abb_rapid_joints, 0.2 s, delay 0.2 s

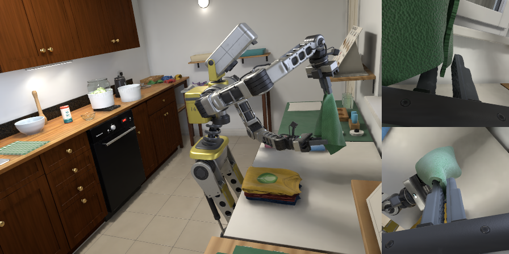R joints 113 26 -86 73 102 -93 -6, 538 -101 1197, 24 16 -96, 81 -57 11, 5. L joints 22 -5 -55 81 -84 -35 93, 531 -124 983, 92 -33 21, -34 -94 -1, 18. Torso joints 432. Base. Camera 491 -1386 1501, -40 86 -31, 92 37 -14
T_ROB_R: MoveAbsJ [113.5,25.7,-86.3,73.2,102.3,-92.7,-5.7], vmax, fine, tool0;
T_ROB_R: g_MoveTo 5.2;
T_ROB_L: MoveAbsJ [22.3,-5.1,-54.6,81.2,-84.4,-35.2,92.8], vmax, fine, tool0;
T_ROB_L: g_MoveTo 18.2;
Set_torso [432.1];
Set_base [0.0,0.0,0.0];

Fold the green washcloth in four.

T_ROB_R: g_MoveTo 6.8;
T_ROB_L: MoveAbsJ [22.4,-5.0,-54.7,80.9,-84.7,-35.2,93.4], vmax, fine, tool0;
T_ROB_L: g_MoveTo 0.2;
Set_base [0.1,0.0,0.0];
